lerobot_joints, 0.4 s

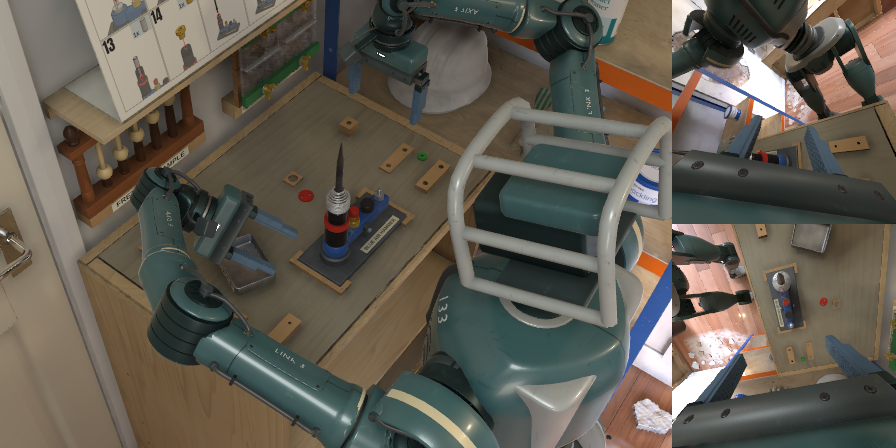R joints 131 47 -101 95 -60 107 -41, 420 -239 1226, -1 0 -100, 100 0 -1, 110. L joints 107 14 -124 62 -4 101 2, 421 32 1101, -78 -43 -47, 14 60 -79, 60. Torso joints 419. Base. Camera -99 639 2101, 37 -54 -76, -80 -60 4
{"right_j1.pos": 130.6, "right_j2.pos": 47.2, "right_j3.pos": -100.8, "right_j4.pos": 94.8, "right_j5.pos": -60.4, "right_j6.pos": 107.2, "right_j7.pos": -40.7, "right_grip.pos": 100, "left_j1.pos": 107.3, "left_j2.pos": 13.9, "left_j3.pos": -124.1, "left_j4.pos": 62.0, "left_j5.pos": -3.7, "left_j6.pos": 101.2, "left_j7.pos": 1.6, "left_grip.pos": 54, "t1.pos": 419.1, "forward.pos": 0.0, "left.pos": 0.0, "turn_left.pos": 0.0}

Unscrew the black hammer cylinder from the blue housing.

{"right_j1.pos": 130.7, "right_j2.pos": 47.3, "right_j3.pos": -100.7, "right_j4.pos": 94.9, "right_j5.pos": -60.4, "right_j6.pos": 107.2, "right_j7.pos": -40.6, "right_grip.pos": 100, "left_j1.pos": 93.0, "left_j2.pos": 0.3, "left_j3.pos": -123.4, "left_j4.pos": 39.0, "left_j5.pos": 9.8, "left_j6.pos": 101.0, "left_j7.pos": 41.8, "left_grip.pos": 54, "t1.pos": 419.0, "forward.pos": -0.1, "left.pos": 0.1, "turn_left.pos": 0.0}
